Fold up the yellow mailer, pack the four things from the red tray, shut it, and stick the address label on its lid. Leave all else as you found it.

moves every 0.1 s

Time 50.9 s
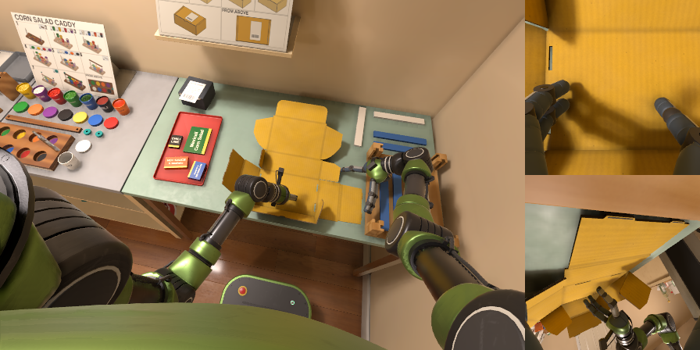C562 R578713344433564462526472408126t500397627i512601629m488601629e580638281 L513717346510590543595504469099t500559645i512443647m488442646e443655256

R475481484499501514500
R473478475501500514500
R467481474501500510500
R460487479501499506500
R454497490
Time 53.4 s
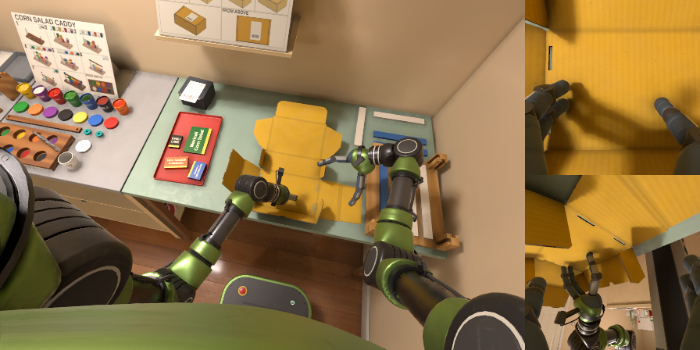C562 R561696345444577470557509418126t500415639i512583641m488583641e568647268 L513717346510590543595504469099t500559645i512443647m488442646e444655256

R501503514510489489500t500504502i500496502m500496502
R499502515510487489500t500501501i500498501m500498501
R497501515510487489500t500504503i500495503m500495503
R496499515510486489500t500503502i500497502m500497502
R495497514510485489500t500507504i500493504m500493504
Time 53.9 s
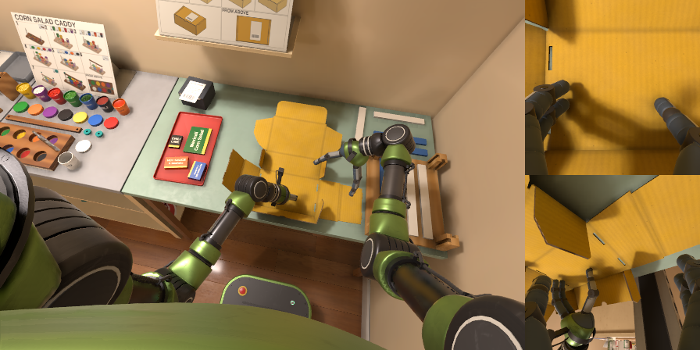C562 R561696352464589473574509433126t500420643i512578644m488578644e567646273 L513717346510590543595504469099t500559645i512443647m488442646e444655256

R495495514510485489500i500496502m500496502
R495494513510485489500t500508502i500493502m500493502
R495493513510486490500t500503501i500499500m500499500
R495492512511486491500t500513504i500490503m500490503
R495492510510487492500t500506500i500494500m500494500
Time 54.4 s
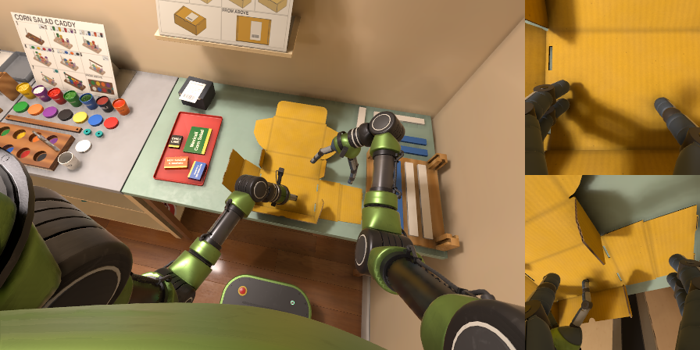C562 R560694358484597482588505453121t500431647i512570647m488570647e564645276 L513717346510590543595504469099t500559645i512443647m488442646e444655256

R496492509510488493500t500508499i500490500m500490500
R496493508509489494500t500500499i500499500m500499500
R497494507509490494500t500510502i500492502m500492502
R497495506509491495500t500504500i500496500m500496500
R497495505508493496500t500507499i500493499m500493499
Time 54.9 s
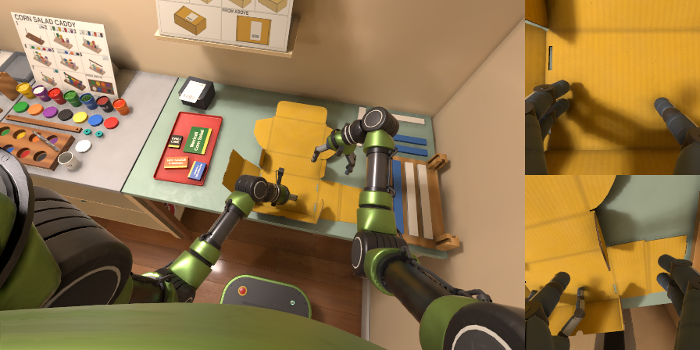C562 R558691361496600494595502468102t500440647i512559648m488559648e561645275 L513717346510590543595504469099t500559645i512443647m488442646e444655256

R497496504507494496500t500506498i500492498m500492498
R497498503507495497500t500504500i500498500m500498500
R497500503506495498500t500501500i500499500m500499500
R497501502505496498500t500505500i500495500m500495500
R497501502504497498500t500508500i500489500m500489500
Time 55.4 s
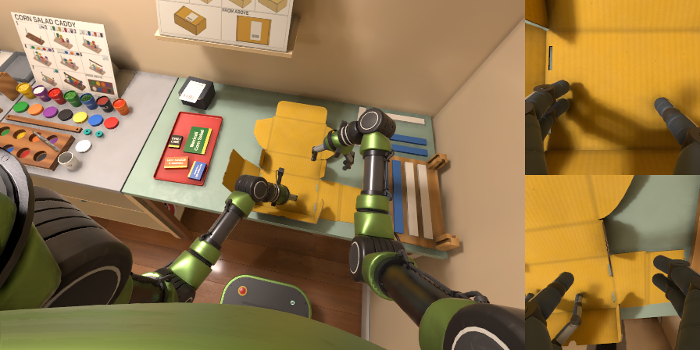C562 R557691363500600504597501475089t500447646i512553647m488553647e560646273 L513717346510590543595504469099t500559645i512443647m488442646e444655256

R497502502503498499500t500505500i500497500m500497500
R497503502502498499500t500514499i500490500m500490500
R498503501t500505500i500494500m500494500
R498503501501499499500t500502500i500498500m500498500
R498503501t500509499i500492499m500492499
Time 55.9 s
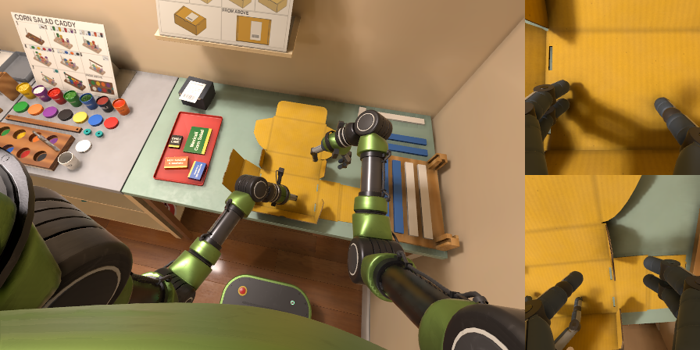C562 R556692364502600506597500477070t500456646i512544647m488544647e559647272 L513717346510590543595504469099t500559645i512443647m488442646e444655256

R497504500t500504500i500497500m500497500
R497504500t500505500i500495500m500495500
Rt500503500i500495500m500495500
hold
Rt500502500i500499500m500499500
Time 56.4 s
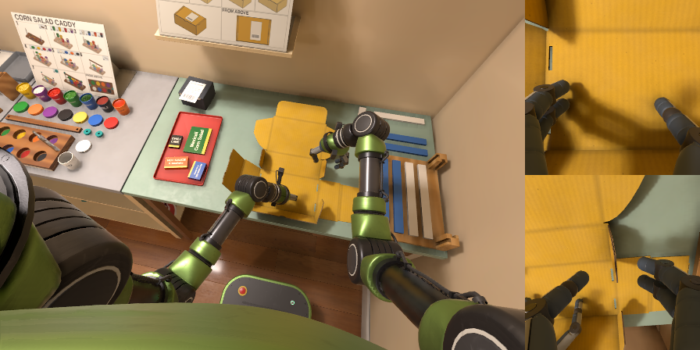C562 R555693364502600507597499478055t500464645i512536647m488536646e559647272 L513717346510590543595504469099t500559645i512443647m488442646e444655256

Rt500511498i500492499m500492499
Rt500501500i500498500m500498500
R500501500t500506499i500495499m500495499
R500508500t500500501i500499500m500499500
R500515501t500508499i500494499m500494499
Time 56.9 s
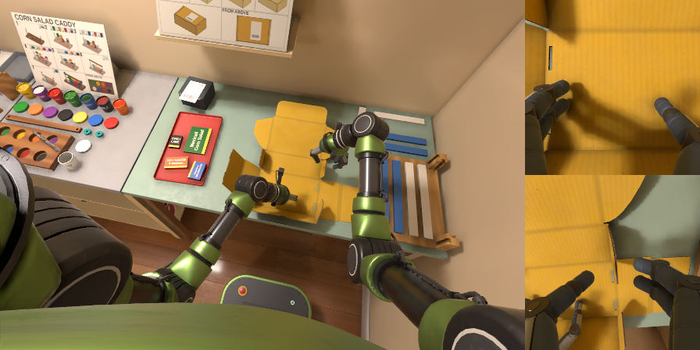C562 R555695365502600507597500478044t500470645i512532646m488532646e559647272 L513717346510590543595504469099t500559645i512443647m488442646e444655256

R500521501t500501501i500498501m500498501
R500523502t500502500i500499500m500499500
R501523502t500509498i500493499m500493499
R501523502t500504500i500496500m500496500
R501523501t500503501i500496501m500496501
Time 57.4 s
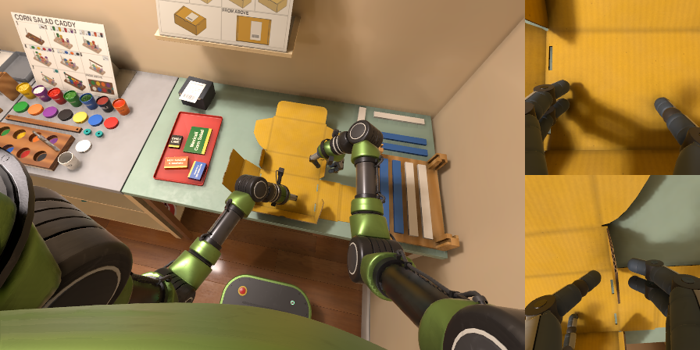C562 R556705365502600506597500478030t500478644i512525646m488525646e559647273 L513717346510590543595504469099t500559645i512443647m488442646e444655256

R500521501i500497501m500497501
R500514501i500496501m500496501
Rt500504499i500497499m500497499
R500502500t500511497i500493498m500493498
Rt500503499i500497499m500497499
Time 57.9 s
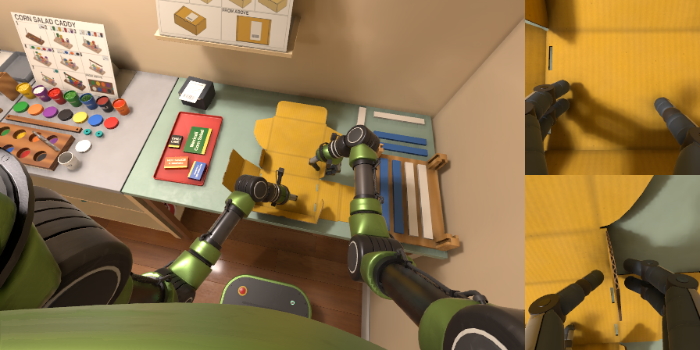C562 R556710366502600507597500478019t500483644i512520645m488520645e559646273 L513717346510590543595504469099t500559645i512443647m488442646e444655256

Rt500508497i500493498m500493498
Rt500501502i500498501m500498501
Ri500498501m500498501
Rt500500503i500499502m500499502
Rt500503501i500497501m500497501
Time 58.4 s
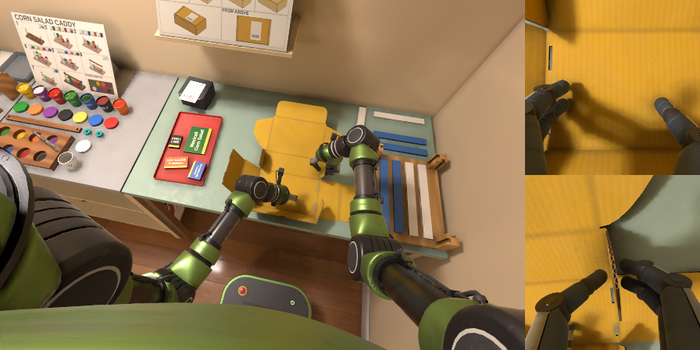C562 R556710366502600507597500478013t500486646i512516647m488516647e559646273 L513717346510590543595504469099t500559645i512443647m488442646e444655256

Rt500505500i500496500m500496500
Rt500506500i500495500m500495500
Rt500506500i500495500m500495500
Rt500505500i500495500m500495500
R499499499501500500500i500495500m500495500
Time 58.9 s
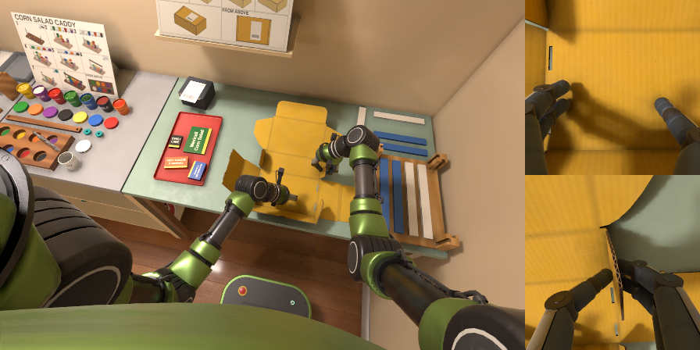C562 R556710366502600507597500478001t500493646i512510647m488511647e559646273 L513717346510590543595504469099t500559645i512443647m488442646e444655256

R498498492507500499500t500501500i500497500m500499500
R496497485513500498500t500511495i500493497m500492497
R495498479516500497500t500520489i500486493m500486493
R494500476518500496500t500526484i500481490m500480490
R494503476518500496500t500524485
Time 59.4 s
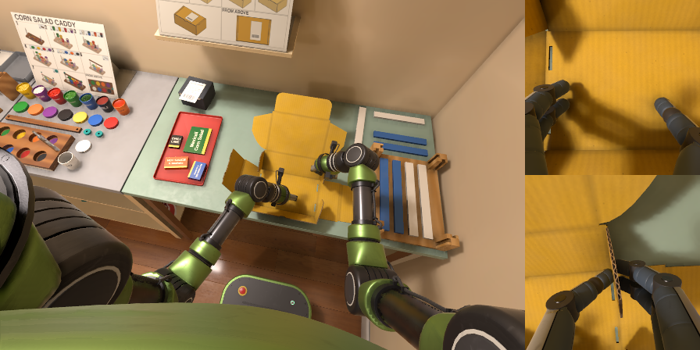C562 R554709360506596528597500477000t500495645i512508646m488510647e557652258 L513717346510590543595504469099t500559645i512443647m488442646e444655256

R494507475518499496500m500479489
R494511476517499496500
R494515477516499497500i500481491
R495518481514500497500
R496520485510500498500
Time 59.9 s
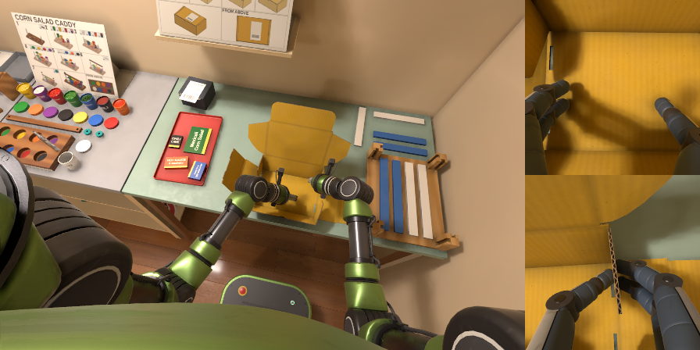C562 R552711353512584552598500478000t500496644i512509646m488510647e554655237 L513717346510590543595504469100t500559645i512443647m488442646e444655257

R497518491505500499500
R499514495t500521488i500480491m500478488
hold
hold
hold
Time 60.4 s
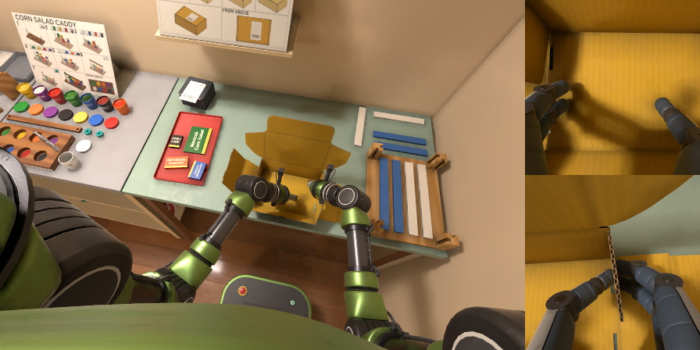C562 R552713352513582556598500478000t500497644i512510646m488511647e553655232 L513717346510590543595504469100t500559645i512443647m488442646e444655257

R499510496500501500500
R499510493501502500500
R499510493501502500500
Rt500520489m500476488
hold
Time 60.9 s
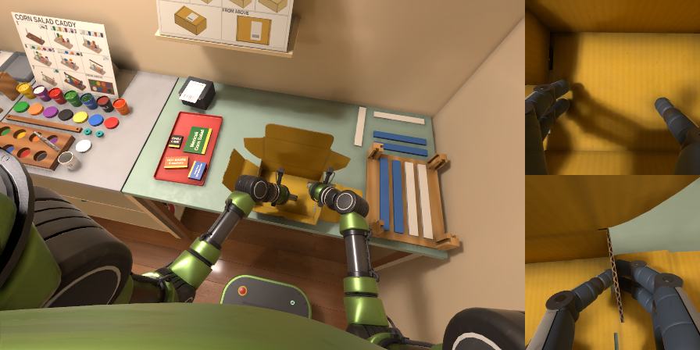C562 R552713351515580559597500476000t500496644i512509646m488511647e553655229 L513717346510590543595504469100t500559645i512443647m488442646e444655256

hold
R501505496496496508500 L501494487502502501500
R502504496495492513500 L504482475504505500500t500496500i500503500m500504501
R502503497496492512500 L504469465505508500500t500490500i500507500m500507501
R500504497497495507500 L501463462506508500500t500485500i500512500m500511501
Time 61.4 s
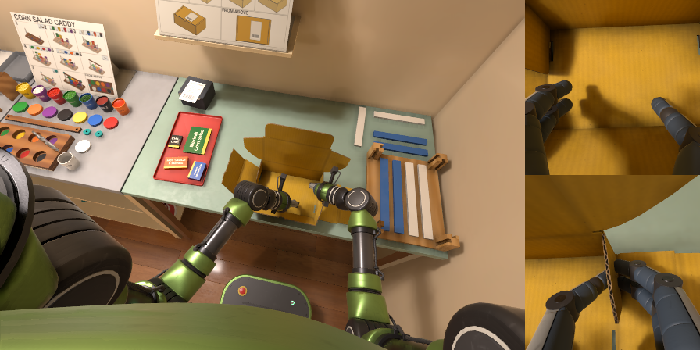C562 R552713350502582557598510483000t500496644i512509646m488511647e553655231 L514710337513588546593505463089t500553646i512448647m488447647e439654250

R499504497m500476486 L497464461506509500500t500498500i500502500m500503500
L493467463507508501500t500496500i500503500m500504500
L491474466506508502500t500504500i500498500m500499500
R499505497 L490481469506508503500t500501500m500500499
L490490474506508505500
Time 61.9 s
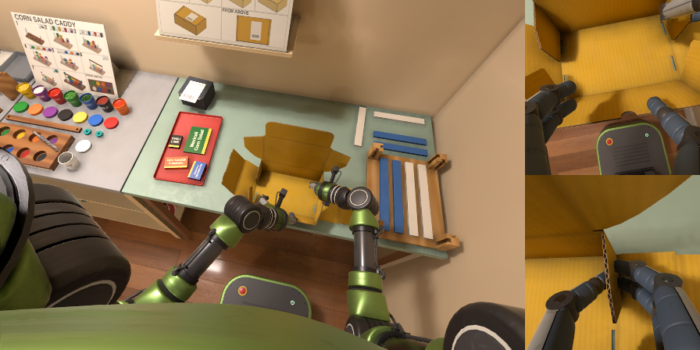C562 R552713350500582557598511484000t500496644i512509646m488510647e553655232 L511698322517583553587512452083t500550646i512451647m488451647e428651239

L489499480507507506500
L490508487507506508500
L491515493507505508500m500500501
L495519502504503506500
L499521510
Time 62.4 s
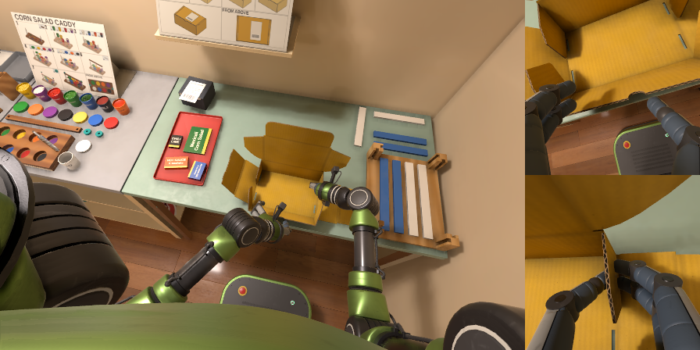C562 R552713350500582557598511484000t500496644i512509646m488510647e553655232 L507703319513580559581525448083t500550646i512450647m488450647e421649237

L502517515497498500500
L503511516493496498500
L502504515488494496500
L502498515485493495500
L502496516482495497500
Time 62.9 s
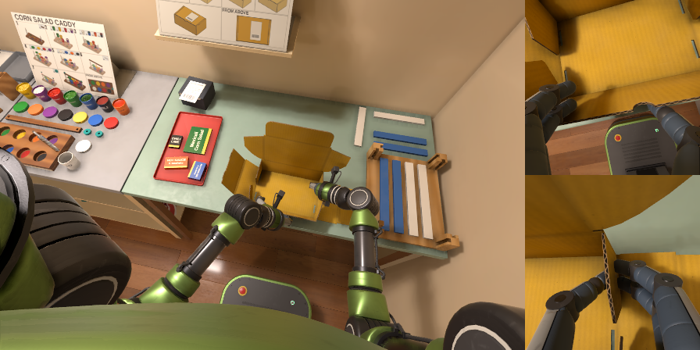C562 R552713350500582557598511484000t500496644i512509646m488510647e553655232 L508706326513587547586514451083t500550646i512450647m488450647e430652240

R499505497499500501500i500482492m500475486 L503495518480498500500t500501500
R499506497505500499500 L504496520480500501500
R499506496511500498500 L505497520481501501500
R498507495516500497500 L503498515486501500500t500498500i500501500m500501500
R499507495518500496500 L502498508493500500500t500494500i500504500m500504500
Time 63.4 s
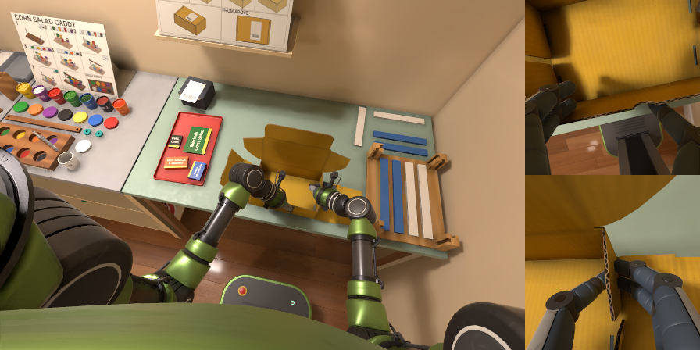C562 R552713350503573568598510485000t500495645i512509646m488510647e552655227 L509705332512597522585502447084t500551646i512451647m488450647e443655255

R499506496519500496500 Lt500490500i500507500m500507500
R499506496519500496500 Lt500490500m500507500
R499506496517500496500 Lt500493500i500503500m500506500
R500506496515500496500 Lt500496500i500499500m500503500
R500506496513500497500 Lt500498500i500498500m500502500
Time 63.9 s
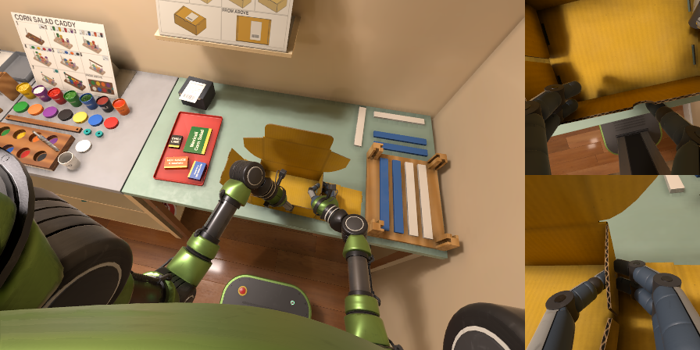C562 R552714349507552585599507487000t500495645i512508647m488508645e551654221 L509705333512597521584501446078t500548646i512456647m488452646e444655256

R500506497512500498500i500481491m500478489 Lt500499500i500497500m500501500
R500505497508500498500 Lt500499500i500497500
Lt500499500m500501500
Rt500525485i500481490m500482492 Li500498500
Lt500499500m500500501
hold
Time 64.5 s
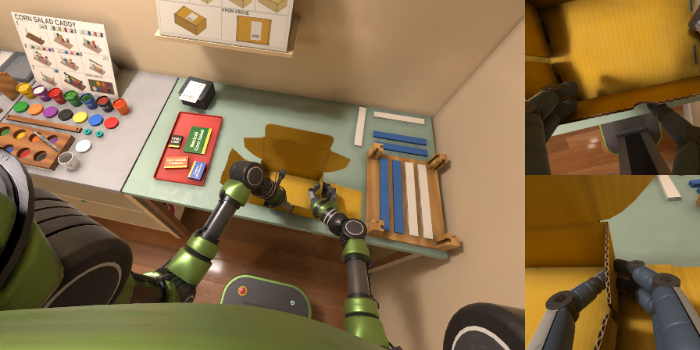C562 R552714349508547588599506487000t500494645i512508647m488509645e551654221 L509705333512597521585502447082t500550646i512452647m488450647e444655256

Lt500499500
Lt500499500i500499500m500501500
L501498501501499499500t500501500
L500493500501504499500
L499486499502508499500
L500476498502508500500t500499500
L496470497500503500500t500499500i500499500m500499500
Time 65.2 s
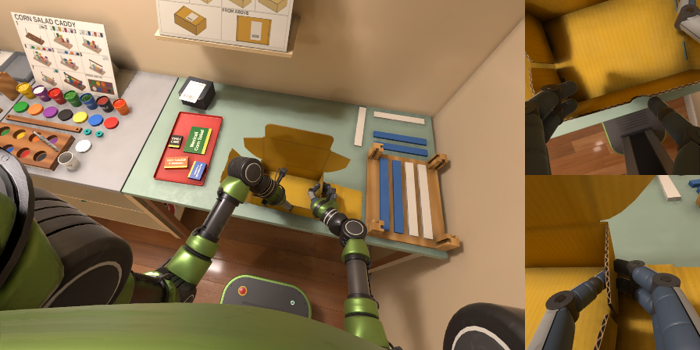C562 R552714349508547588599506487000t500494645i512508647m488509645e551654220 L509700332514597522580502440082t500550646i512452647m488451647e444655256

L479472495494495497500t500499500
L459479492488488493500t500501500
L446489490484484490500
L442497491483482488500i500499500
L445504495483481486500
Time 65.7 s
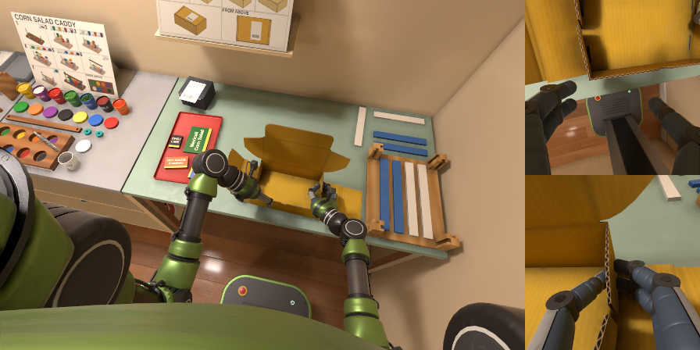C562 R552714349508547588599506487000t500494645i512508647m488509646e551654220 L490693329524597506589481458083t500551646i512451647m488450647e444654250

L449509500484481485500t500502500i500498500m500498500
L456512508487482482500
L464514517489484480500t500502500i500497500m500498500
L474513528493487478500
L484511538496489477500t500502500i500497500m500498500
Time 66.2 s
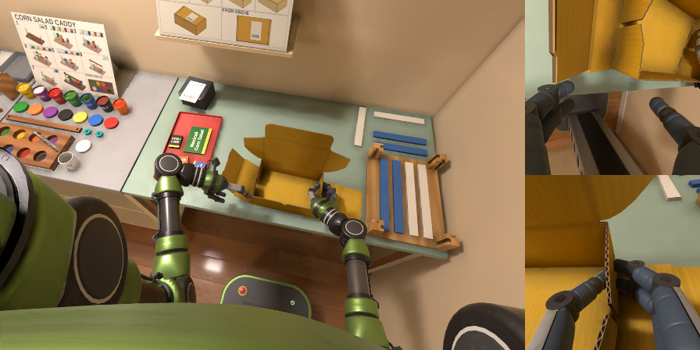C562 R552714349508547588599506487000t500494645i512508647m488509646e551654221 L474698336552585498585448486088t500553646i512448647m488449647e447655254

L495507546499492476500
L503504552501494475500t500502500m500498500
L511500555502496476500
L516497553502496478500
L513496536502497485500
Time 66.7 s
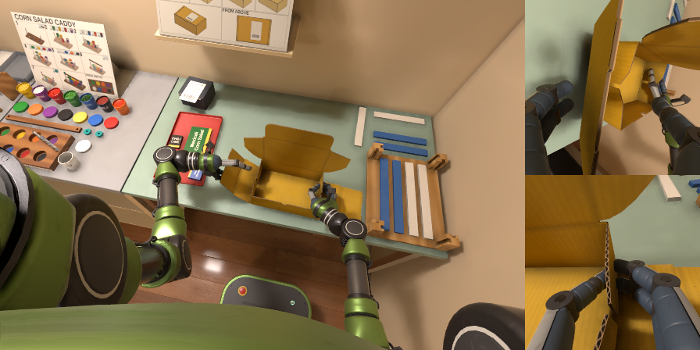C562 R552714349508547588599506487000t500494645i512508647m488509646e551654220 L478698359579561503561421492091t500555646i512447647m488447647e442653276

L507498517
hold
hold
hold
L509503496500498496500
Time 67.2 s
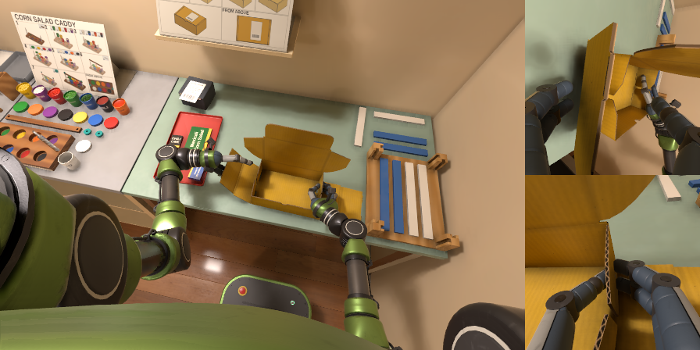C562 R552714349508547588599506487000t500494645i512508647m488509646e551654220 L479698362581558505558419492091t500555646i512447647m488447647e441652281

L517504494501496491500t500502500i500498500m500498500
L520498491504492487500
L517489491506487486500m500498500
L515483491507484486500
Rt500524485m500481491 L515482491507483485500
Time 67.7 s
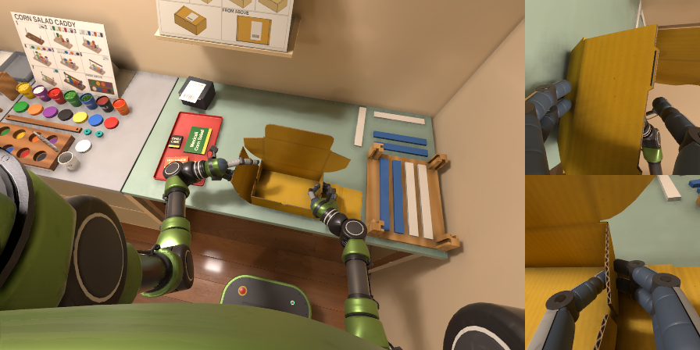C562 R552714349508547588599506488000t500494645i512508647m488509646e551654220 L487694359589540522542410495095t500557646i512445647m488443647e444654271

L517484491506483484500
L518488491505484484500m500501500
L513493493503488489500m500503500
L508497496501494494500t500498500i500501499m500501500
L504501498t500494501i500503500m500508502
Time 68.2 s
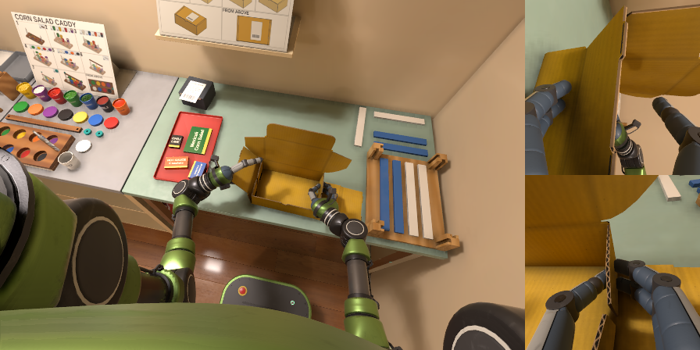C562 R552714349508547588599506488000t500495645i512509647m488509645e551654220 L491690357588525540529404496098t500556646i512446647m488437645e446655258

L503503499t500486500i500509500m500515502
L503504500t500478499i500516500m500524502
L503504500499500499500t500477497i500518499m500526501
L504504500t500507500i500498500m500510501
L504504500499501499500t500511501i500495500m500509501
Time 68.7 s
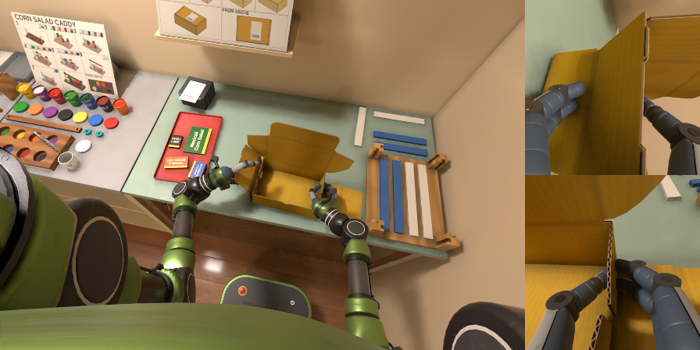C562 R553714349507547588599507488000t500495645i512509647m488508645e551654221 L491691357588525541529405496069t500539646i512458647m488450646e446655259

L504505500500501500500t500512501m500508501
L504507500500502502500t500500499i500502500m500508501
L505508500501503506500m500506501
L507509501502505511500t500496500i500505500m500510501
R498505499504500499500 L509509501503507515500t500495500i500505500m500511500
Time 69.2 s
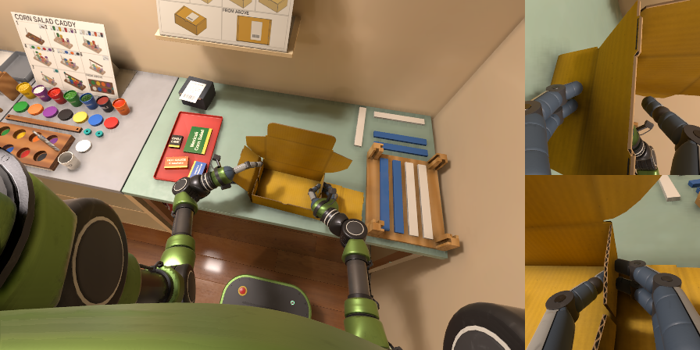C562 R553714349508547588599506487000t500495645i512509647m488508645e551654220 L492695358586533538539408493070t500543645i512459647m488453647e446655261

L509510500504508519500i500502499m500503500
L510510500505505521500t500494499i500503499m500502500
R499505498 L511510500506501523500t500492499i500505499m500503500
L513510500508498524500t500492499i500506500m500505500
L511508499509497524500t500495500
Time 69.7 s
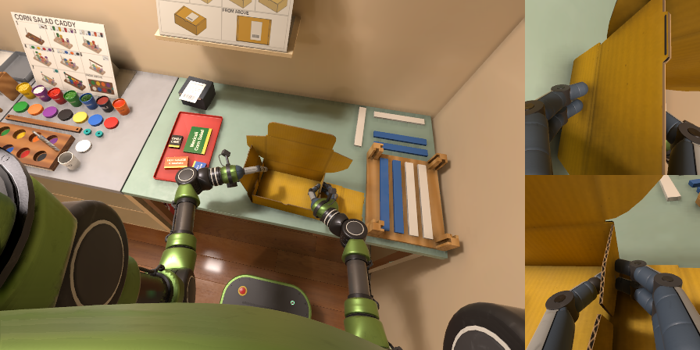C562 R552714349508547588599506487000t500495645i512510647m488508645e551654220 L495698358573557538566427482054t500533644i512465646m488459647e446655258

L507509499510496523500t500496500i500505500m500506500
L506512499510496522500t500495500i500506500m500508500
L506511500511497522500t500494499i500506499m500507499
L505511499511497522500t500494499i500506499m500507499
L504513498513496521500t500493499i500507499m500507499
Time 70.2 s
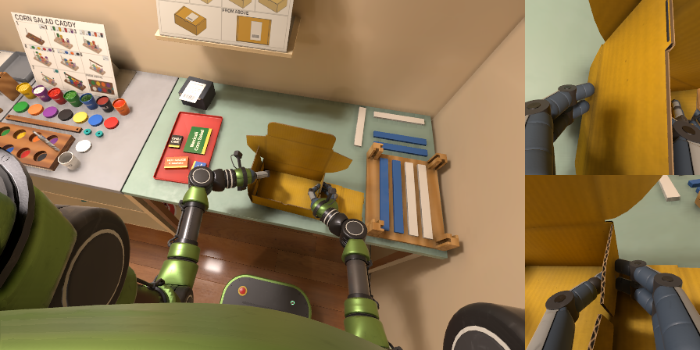C562 R552714349508547588599506487000t500495645i512510647m488508645e551654221 L497702358549572550587457477039t500525644i512472646m488467646e445654251

L503516497515496519500t500493499i500507499m500507499
L503520497515497519500t500493499i500508499m500507499
L503524496515499519500t500494499i500510499m500508499
L503526497514500518500t500495499i500512498m500508499
R500501501500500500500 L501499501499500497500t500496499m500508499
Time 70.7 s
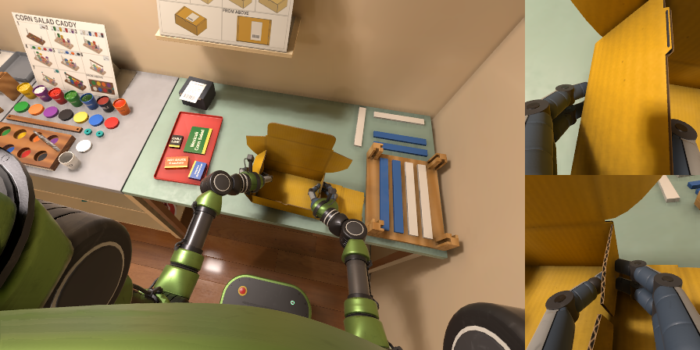C562 R552714350508547588599506487000t500495645i512510647m488508645e551654221 L495705359522576561597492476030t500516642i512468647m488470646e443654247

L502495501496500488500t500501500i500513498m500507499
Lt500508502i500507499m500503500
Lt500513503i500498500m500499501
Li500497501
Lt500502501i500500501m500499501
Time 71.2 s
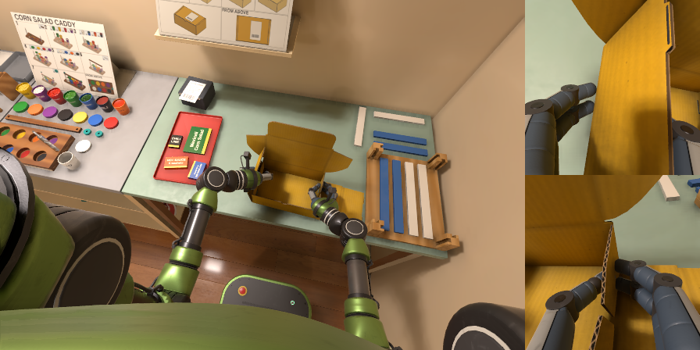C562 R552714349509548587599506487000t500495645i512509647m488508645e551654220 L496702359531576557595479476037t500527645i512473647m488472646e443654248

R500502499502500500500 L501501499502499498500t500494500i500504500m500502500
R500503499503501499500 L501500499501500497500t500491498i500506498m500505499
R500504499504501499500i500481491 L502498499501500496500t500496499i500504499m500503499
R500506499504502499500 L502498499501501496500t500505501i500499500m500499500
R500507499505502499500 L503497500501501496500t500513502i500492501m500494501
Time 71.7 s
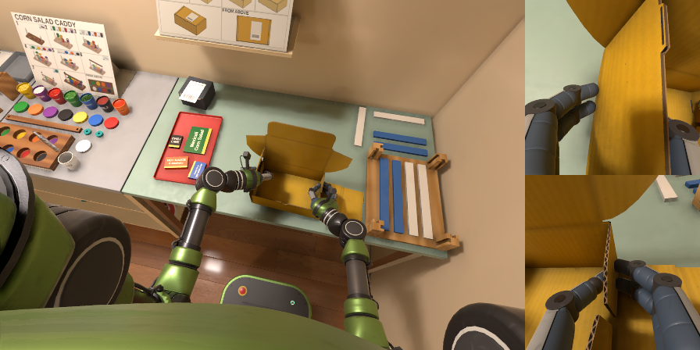C562 R553714350510547588599506485000t500495645i512509647m488508645e551654220 L497701358534575557594476475032t500523645i512475646m488473646e443654247

R500508498 L503496500t500509502i500495501m500498501
R500508498506501499500 L503495500501500496500t500512500i500490500m500492500
L502495500500501496500t500504500i500497500m500497500
L502495500499501495500t500509500i500491500m500491500
L502494500498501494500t500503500i500497500m500497500
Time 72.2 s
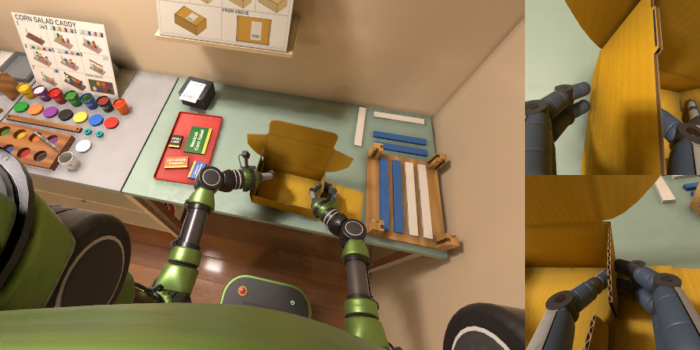C562 R553714350511546588599504486000t500495645i512509647m488508645e551654221 L498699358540572556592470473055t500537646i512465647m488465647e444654248

Ri500481490 L502494500497501491500t500509500i500490500m500491500
L502494500495501489500t500503500i500496500m500497500
L501494500494501487500t500509500i500490500m500490500
R497509499505502502500 L501494500493501486500t500503500i500496500m500496500
L501493500493501486500t500509500i500491500m500490500
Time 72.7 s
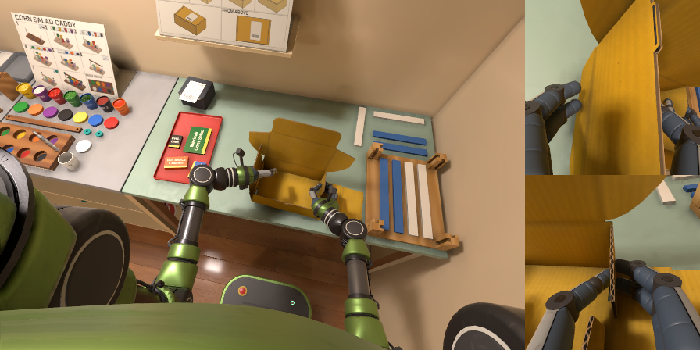C562 R553714350510546588599504486000t500495645i512509647m488508645e551654221 L499697358554568550584452474072t500545646i512456647m488456647e445654250

L500493500493502485500t500504500i500496500m500496500
L499492501492502483500t500509500i500491500m500491500
L496492502490503480500t500505500i500496500m500496500
L495491502490503479500t500509500i500491500m500491500
L494491502490504478500t500505499i500495499m500494499
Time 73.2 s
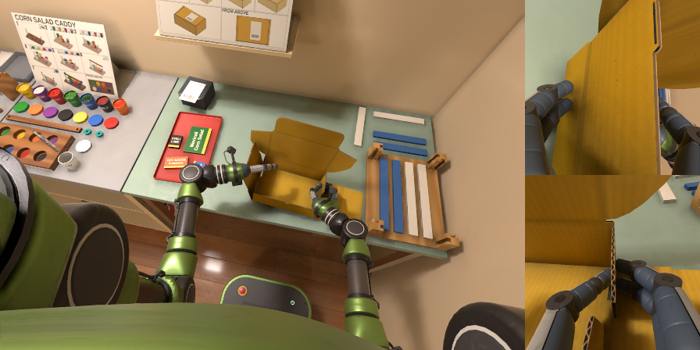C562 R553714350510547588599505486000t500495645i512510647m488508645e551654221 L498693358574555539565427478095t500556646i512446647m488442647e446655255

L494493502490503477500t500506499i500494499m500493499
L493495502491501477500
R498509498 L492497502492499477500t500502500
L491498503493497477500m500504501
R498509498 L491498503494496476500m500506501
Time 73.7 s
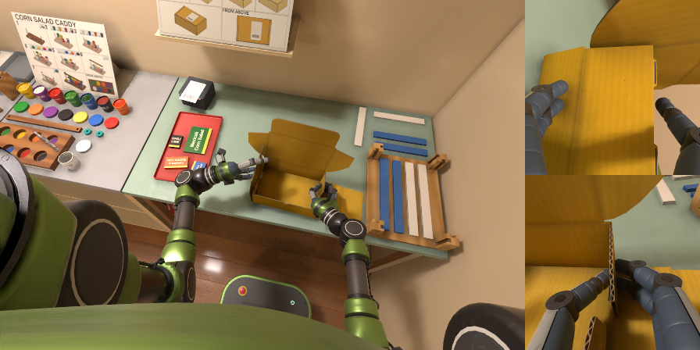C562 R553714350511546588599504486000t500495645i512509647m488509645e551654220 L495690359589530533535407489104t500560645i512442646m488436645e446655263

L491499503494496478500m500507501
L494500502496497485500m500508501
L498500501m500507502
Lm500507502
hold
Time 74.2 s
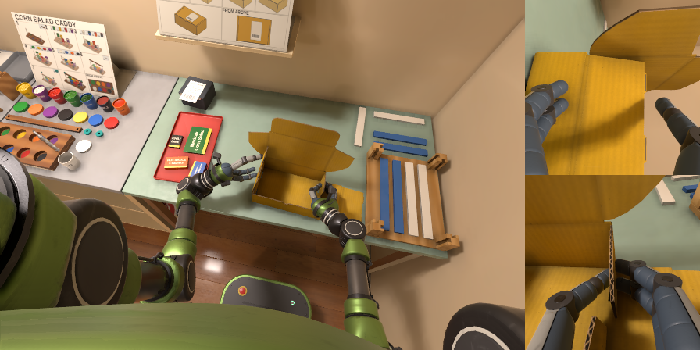C562 R554713350511546588599503485000t500495645i512509647m488508645e551654220 L493689359592516536519402494102t500560645i512442646m488441646e445655266

Lm500506501
Lm500506501
L502500500499500499500
hold
Lm500506501
L502501499500501500500t500496500i500504500m500507500
L500503500500505498500t500493501i500506501m500506501
